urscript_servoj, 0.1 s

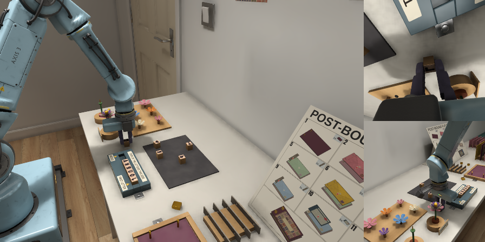R joints -41 34 -24 125 23 31 84, 440 155 25, 0 0 -100, -99 16 0, 17. Torso joints 462. Camera 269 -642 549, 37 78 -49, 90 -43 -1
servoj([-0.7159, 0.5909, -0.4205, 2.1793, 0.4009, 0.5404, 1.4628])
rq_move(194)
set_torso([0.462])

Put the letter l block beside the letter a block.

servoj([-0.7317, 0.5723, -0.4402, 2.1767, 0.3771, 0.5665, 1.4710])
rq_move(215)
